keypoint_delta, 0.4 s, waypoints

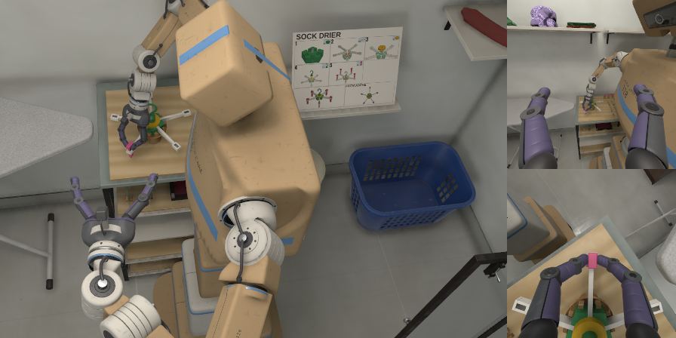R -264 1451 1079, -20 91 -35, -89 -2 45, 8, tips 0 -11 146, 0 14 146. L -183 896 576, -7 7 100, 100 -6 7, 126, tips 0 75 146, 0 -74 147. Base. Camera 1567, 8 82 57, 100 -9 0

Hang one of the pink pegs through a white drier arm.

R501510501491500503506501496t500513494i500480491 L500500500500500500500499500
